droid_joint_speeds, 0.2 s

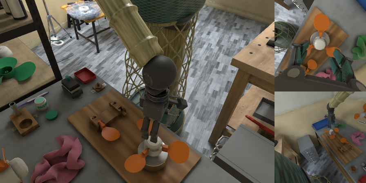R joints 108 -17 49 72 -53 -55 156, 706 329 217, 0 0 -100, 100 8 0, 76. Torso joints 829. Base. Camera 1075 486 775, -61 -37 -70, -50 86 -1

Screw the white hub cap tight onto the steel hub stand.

[0.07, 0.05, 0.08, 0.03, 0.01, -0.08, -0.01, 0.33, 0.003, 0.000, 0.000, 0.00]
